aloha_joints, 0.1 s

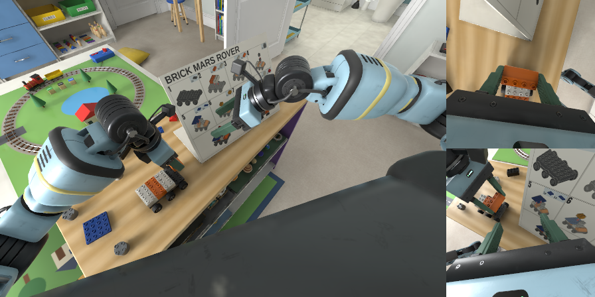R joints 99 55 -78 118 -96 45 -6, 504 -111 188, 30 67 -68, 91 -41 -1, 73. L joints 77 19 -55 106 -125 100 2, 482 37 104, 11 -24 -96, -90 -43 0, 63. Torso joints 410. Base. Camera 180 -22 545, 54 -17 -82, -30 -95 0
[1.336, 0.335, -0.953, 1.842, -2.178, 1.743, 0.028, 0.57, 1.720, 0.956, -1.361, 2.053, -1.667, 0.791, -0.097, 0.67, 0.410, 0.000, 0.000, 0.000]

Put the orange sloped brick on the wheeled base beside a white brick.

[1.316, 0.340, -0.981, 1.852, -2.214, 1.717, 0.097, 0.48, 1.720, 0.956, -1.360, 2.053, -1.667, 0.792, -0.096, 0.67, 0.410, 0.000, 0.000, 0.000]
